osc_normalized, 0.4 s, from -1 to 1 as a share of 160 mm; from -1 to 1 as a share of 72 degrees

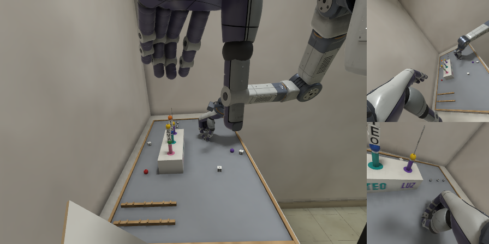R 424 -369 27, 6 6 -100, 69 -72 0, 3, tips 15 34 125, 15 61 126, 7 43 74, -10 40 66, -22 39 60. L 479 151 363, 11 -23 -97, -40 88 -26, 96, tips 15 12 123, 21 -106 124, 4 -106 125, -13 -107 122, -28 -104 102. Base. Camera 493 349 408, 3 -92 -39, -100 -1 -7

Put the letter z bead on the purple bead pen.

[0.013, 0.001, 0.079, -0.002, -0.003, 0.013, 1.00, 0.007, 0.059, -0.022, 0.007, -0.055, -0.025, 0.000, 0.000, -0.016, 0.000, 0.000, -0.019, 0.005, 0.000, -0.019, 0.000, 0.000, 0.000, 0.000, 0.000, 0.000, -1.00, 0.000, 0.000, 0.000, 0.000, 0.000, 0.000, 0.000, 0.000, 0.000, 0.000, 0.000, 0.000, 0.000, 0.000, 0.000, 0.000, 0.000, 0.000]
